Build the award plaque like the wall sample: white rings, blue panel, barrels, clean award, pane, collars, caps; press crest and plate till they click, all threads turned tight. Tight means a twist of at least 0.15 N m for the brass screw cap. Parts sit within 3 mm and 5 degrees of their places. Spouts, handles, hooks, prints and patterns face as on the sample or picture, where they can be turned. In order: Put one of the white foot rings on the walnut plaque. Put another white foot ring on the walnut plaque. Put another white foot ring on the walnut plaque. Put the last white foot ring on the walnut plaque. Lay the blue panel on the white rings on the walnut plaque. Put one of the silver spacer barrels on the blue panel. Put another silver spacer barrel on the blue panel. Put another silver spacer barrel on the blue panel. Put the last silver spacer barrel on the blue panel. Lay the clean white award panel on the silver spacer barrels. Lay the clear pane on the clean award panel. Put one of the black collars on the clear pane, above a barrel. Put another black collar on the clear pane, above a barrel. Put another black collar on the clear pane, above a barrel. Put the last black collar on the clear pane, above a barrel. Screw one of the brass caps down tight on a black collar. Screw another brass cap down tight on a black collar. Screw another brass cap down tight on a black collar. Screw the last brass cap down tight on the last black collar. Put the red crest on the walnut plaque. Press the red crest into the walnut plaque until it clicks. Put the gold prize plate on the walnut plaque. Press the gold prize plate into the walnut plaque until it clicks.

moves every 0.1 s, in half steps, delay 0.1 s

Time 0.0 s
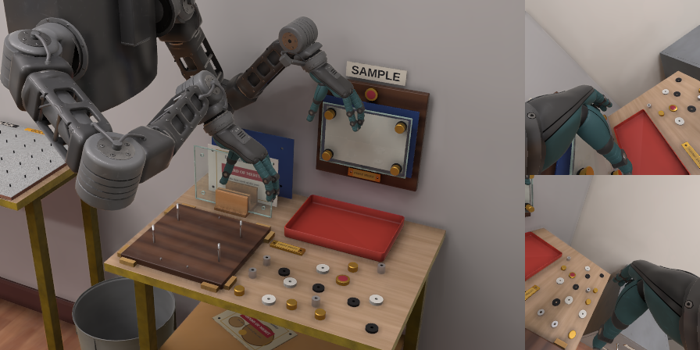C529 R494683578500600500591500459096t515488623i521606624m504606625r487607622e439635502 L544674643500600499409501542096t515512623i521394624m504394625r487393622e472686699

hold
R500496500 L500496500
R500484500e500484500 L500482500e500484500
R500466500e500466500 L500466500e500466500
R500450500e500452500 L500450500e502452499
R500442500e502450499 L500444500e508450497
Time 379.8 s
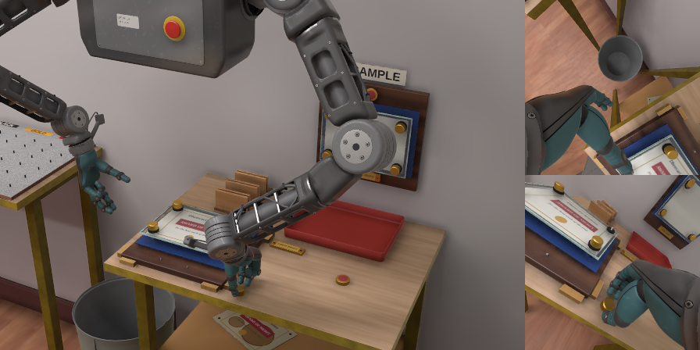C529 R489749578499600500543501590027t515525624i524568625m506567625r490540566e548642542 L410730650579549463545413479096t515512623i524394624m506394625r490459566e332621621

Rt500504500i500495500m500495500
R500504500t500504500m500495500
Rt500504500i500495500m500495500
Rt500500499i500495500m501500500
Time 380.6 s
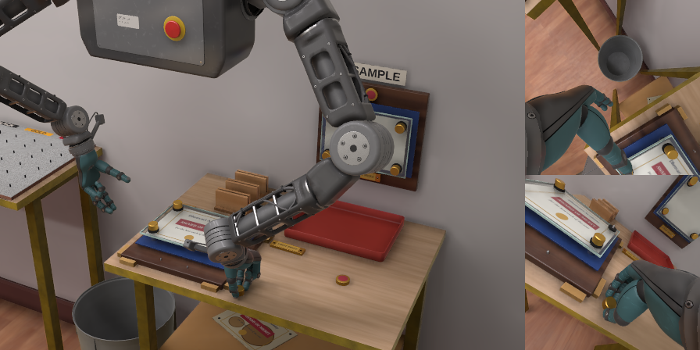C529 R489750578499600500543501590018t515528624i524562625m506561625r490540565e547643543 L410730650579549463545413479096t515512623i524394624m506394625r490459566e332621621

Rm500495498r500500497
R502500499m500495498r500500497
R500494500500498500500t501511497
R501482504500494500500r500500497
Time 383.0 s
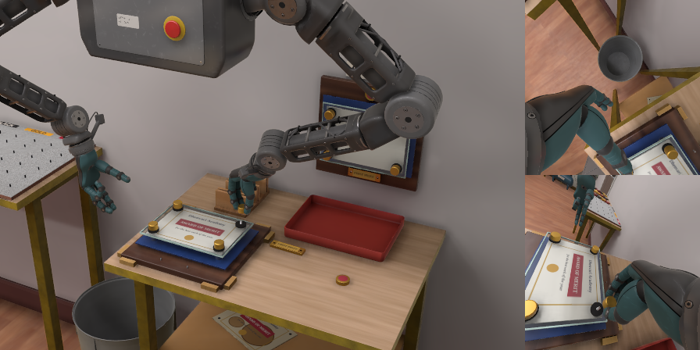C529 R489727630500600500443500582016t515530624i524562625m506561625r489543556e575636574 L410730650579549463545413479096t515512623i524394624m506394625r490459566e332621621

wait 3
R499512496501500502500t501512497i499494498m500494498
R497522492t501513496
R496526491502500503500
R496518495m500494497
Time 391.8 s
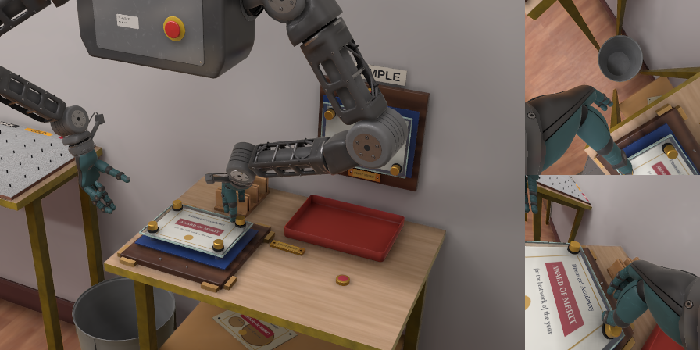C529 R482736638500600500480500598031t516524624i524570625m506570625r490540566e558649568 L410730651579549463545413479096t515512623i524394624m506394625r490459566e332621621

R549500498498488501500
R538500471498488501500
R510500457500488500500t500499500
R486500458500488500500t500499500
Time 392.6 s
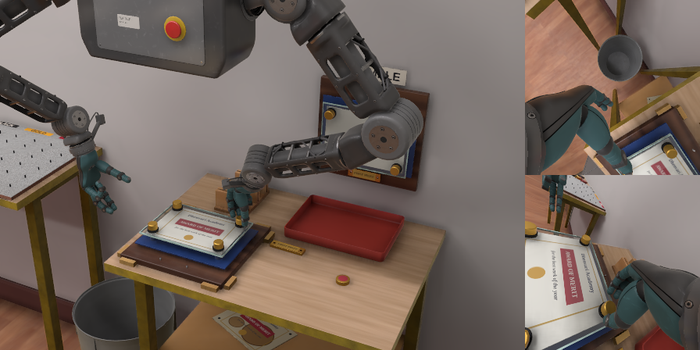C529 R486736631500600499464501593037t511518625i524570625m506570625r490540566e564645567 L410730650579549463544413479096t515512623i524394624m506394625r490459566e332621621

R486498538501488502500t506509499e505508539
R508498540500488500500t502512498
R527500525500488500500t497511498
R539500508500488497500t493506499
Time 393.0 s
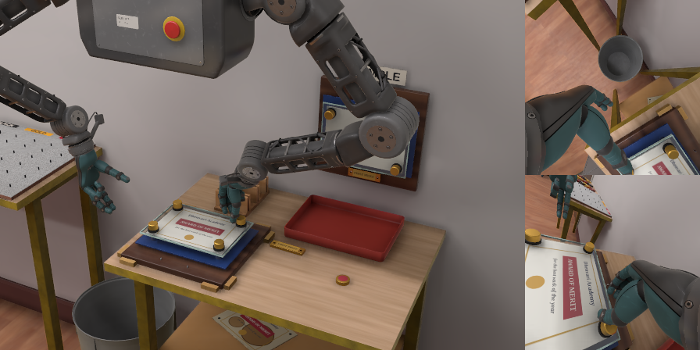C529 R483735637499600499456500590029t523526624i524570625m506570625r490540566e564646573 L410730650579549463545413479096t515512623i524394624m506394625r490459566e332621621

R535504486499488498500t491500500
R521504469499488498500t492494502
R498504461500488500500t495490502
R479504463500488500500t499486503
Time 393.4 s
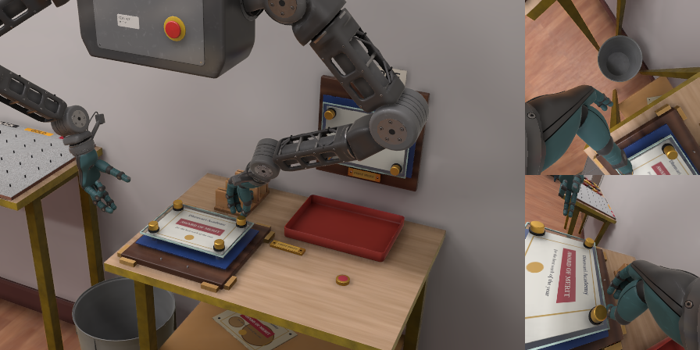C529 R488735635500600500449500586019t511536621i524570625m506570625r490540566e569643574 L410730651579549463544413479096t515512623i524394624m506394625r490459566e332621621

R465504477498488501500t503485503
R457502493498488501500t509488503
R462500516500488503500t513497502
R480498533501488502500t512505501
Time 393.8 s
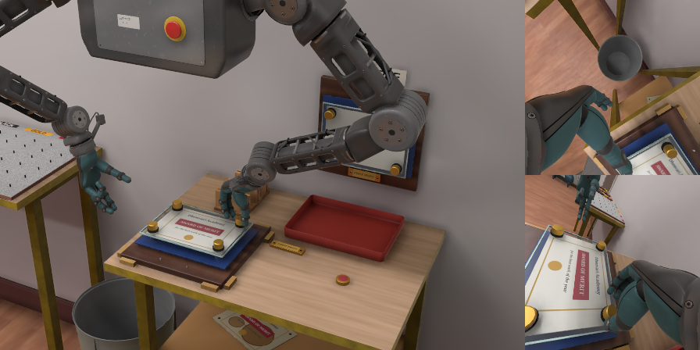C529 R483736631500600499442501581043t510512625i524570625m506570625r490540566e568643575 L410730650579549463544413479096t515512623i524394624m506394625r490459566e332621621

R504498538501488502500t507511500
R522498529500488500500t500515499
R534498514502488499500t496516498
R538498501502488499500t489513498
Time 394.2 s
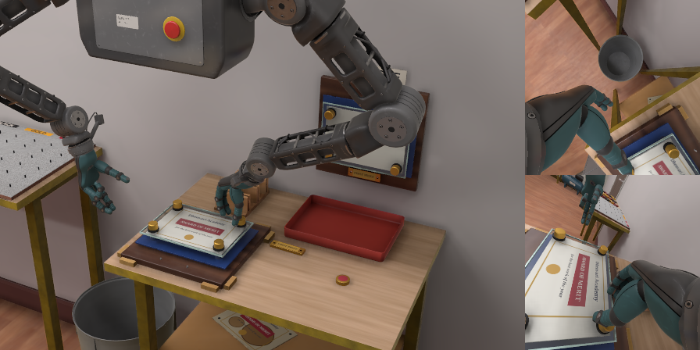C529 R482736635499600498436501577037t530518625i524570625m506570625r490540566e569643580 L410730650579549463545413479096t515512623i524394624m506394625r490459566e332621621

R536500485502488499500t486508499
R531502479502488496500t483498501
R526504475t485499501i500497500m500496499
R521504481500494497500t488505499i499492499m500491498r500500497e510486497
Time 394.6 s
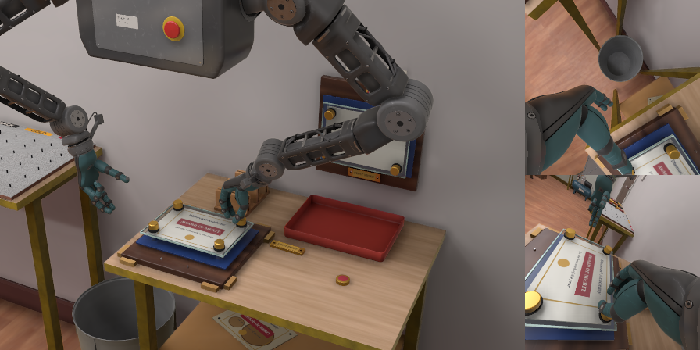C529 R486735630499600499430500572021t528534622i524570625m506570625r490540566e573640580 L410730650579549463545413479096t515512623i524394624m506394625r490459566e332621621

R514502495t492515495i499490497m500489496e507492502
Rt494493502i500501501m500503501r500500501e504496505
Rt493490502i501505502
Rt492489502i501506502m500504502
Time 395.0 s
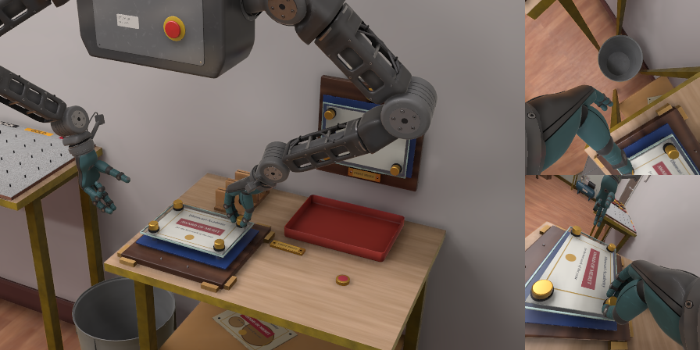C529 R488736628499600499429500571020t518530624i523565625m506566624r490540564e574638578 L410730650579549463545413479096t515512623i524394624m506394625r490459566e332621621

R501500502t497495500i500502500
Rt501500500m500500499
Rt502502500m500499500
hold
Rt501502500i500499500m500499500
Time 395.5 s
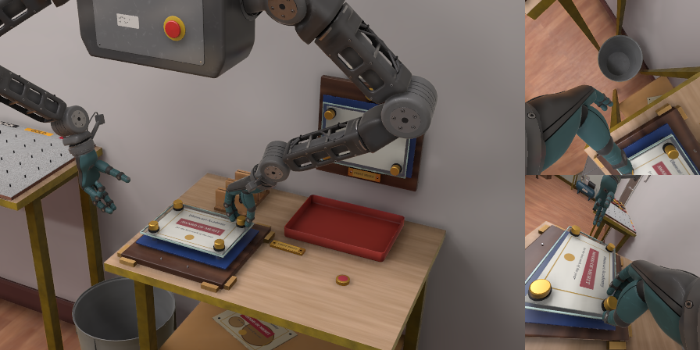C529 R488736629499600499429500570028t515525625i523568625m506568625r490540566e574638579 L410730650579549463545413479096t515512623i524394624m506394625r490459566e332621621

Rt500506500i500490500m500494500
R503500500i500495500
R504500502t500505500i500495500m500495500
Rt500502499m500499499
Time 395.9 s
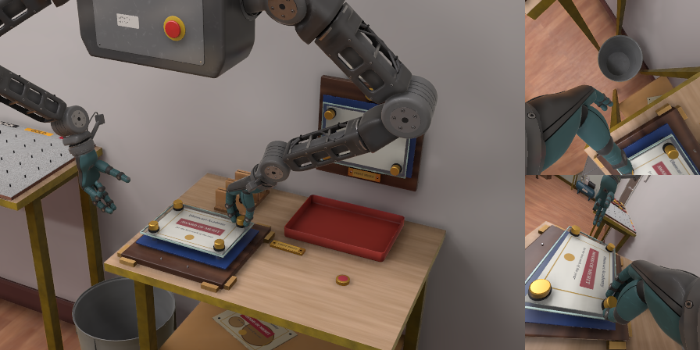C529 R488736629499600499429500570019t515529625i524563626m506563626r490540566e574638579 L410730650579549463545413479096t515512623i524394624m506394625r490459566e332621621

R503500500502502499500t502518494i499489497m500492496r500501499
Rt504533486i497482493m499485492r500500497
R502500499500512500500t505540479i496478490m499481490
R500500500500526500500t505535483i496480491m499483491r500500497
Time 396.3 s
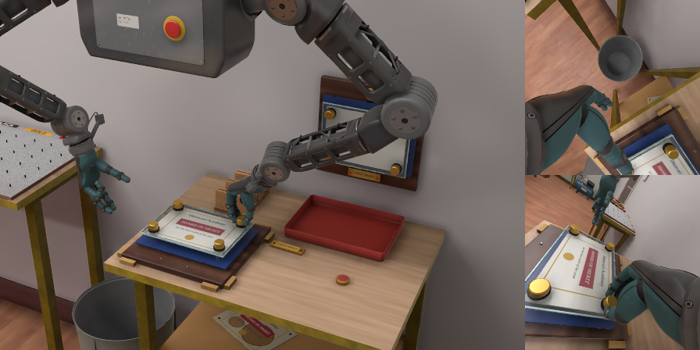C529 R489736629500600500430500571015t515532624i524562626m506562625r490540564e574638578 L410730650579549463545413479096t515512623i524394624m506394625r490459566e332621621

R500500500499548498500t504528489i498483494m499486494r500500497e467520444
R500500500499568498500
R500500500499580498500i498484494r500500497
R500500500500584500500t505526490i496486495m499487495e431530437
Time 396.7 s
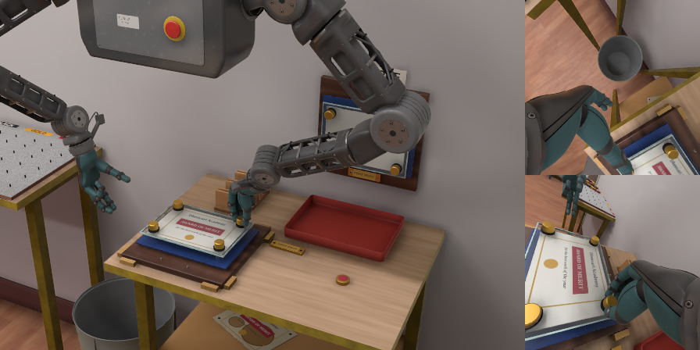C529 R489736629499600499460500592015t513532624i525561625m507562625r490540560e568641568 L410730650579549463545413479096t515512623i524394624m506394625r490459566e332621621

R500500500500574500500t506527489i496485494m499486494r500501497
R500500500502558499500t507529488i496484494
R500500500500536497500t505522492i498487495m499489495r500501498
R500500500499516498500t505521493m499490496r500501499
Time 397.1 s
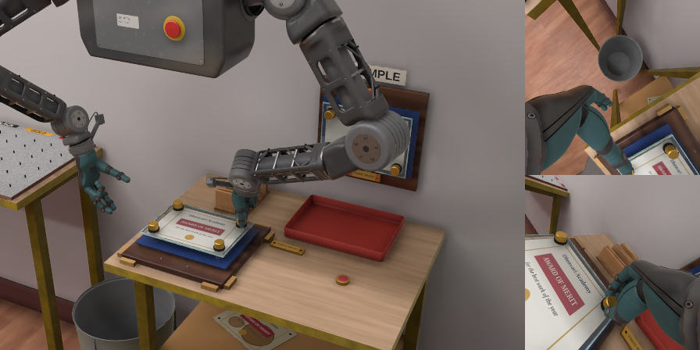C529 R489736629499600500506500600015t514531624i524561626m507562625r490541557e556646558 L410730650579549463545413479096t515512623i524394624m506394625r490459566e332621621

Ri498488496r500501499
Rr500501499
R500500500500500500500m499491496r500501499
hold
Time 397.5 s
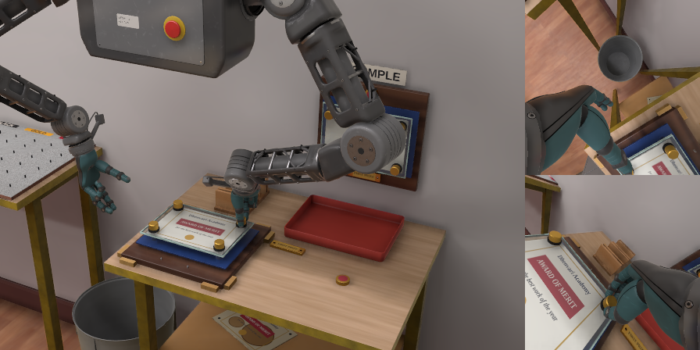C529 R489736629500600499509501600015t515531624i524561626m506561625r490542556e554647557 L410730650579549463545413479096t515512623i524394624m506394625r490459566e332621621

Rt505523492i497486495m500490496
Rt505524491
hold
Rt504524491
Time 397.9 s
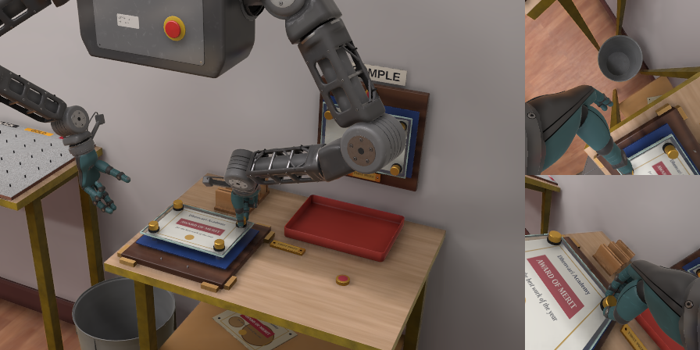C529 R489736629500600500510500600015t516531624i524561626m507561625r490543555e554647557 L410730650579549463545413479096t515512623i524394624m506394625r490459566e332621621

R499500498500512500500
R499500498500530500500
R500500500500552500500e449520486
R500500500500570500500t504525490i497485494m499489495
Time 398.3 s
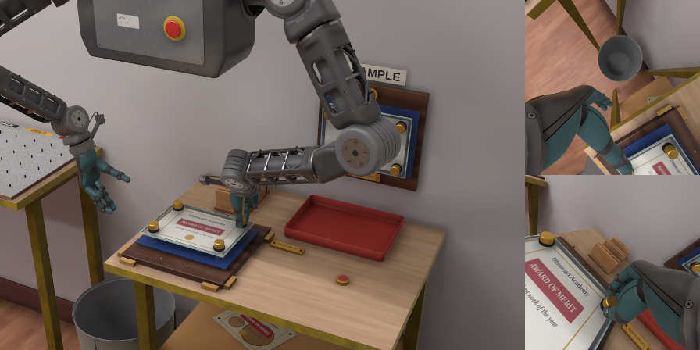C529 R489736629500600500522500597015t516531624i524561626m507561625r490543555e551648555 L410730650579549463545413479096t515512623i524394624m506394625r490459566e332621621

R498500501499582498500t504523491m499490495
R498500501499584498500t504525490m499490495
R498500501500572500500t504529488i497483493m499488494e419522496
R500500500500554500500t506535485i496481492m499485493
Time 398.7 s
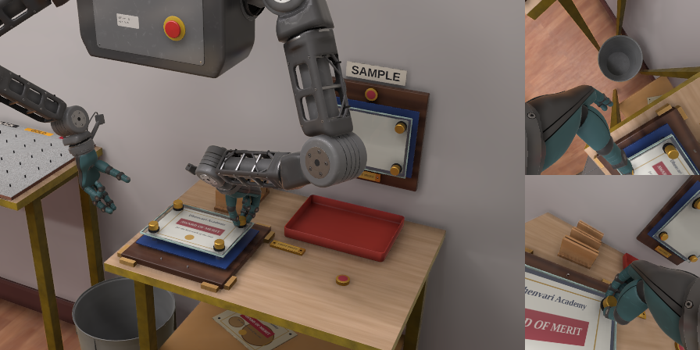C529 R489736629500600500570500572015t515531624i524561625m506561625r490543555e535653552 L410730650579549463545413479096t515512623i524394624m506394625r490459566e332621621

R500500500500532500500t506536483i496479491m499484492
Rt506535484i497480492m500485493
Rt505528489i498484494m501489495
Rt505524491i497485494m501491496
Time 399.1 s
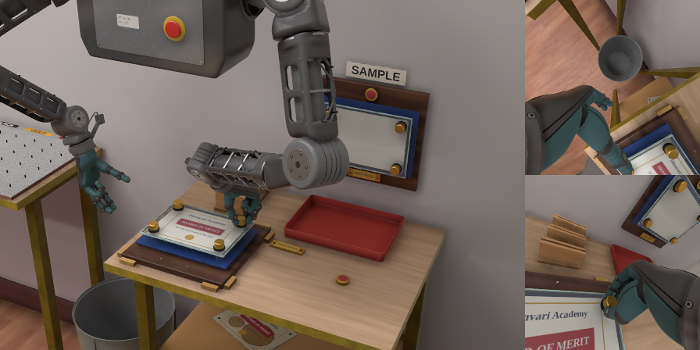C529 R489736629500600500583500556014t515531624i525561625m506560625r490543555e527655552 L410730650579549463545413479096t515512623i524394624m506394625r490459566e332621621

Rt504523492i497486495
Rt503522492m499492496
hold
R498500501498504501500t503521493i497487495m500492497
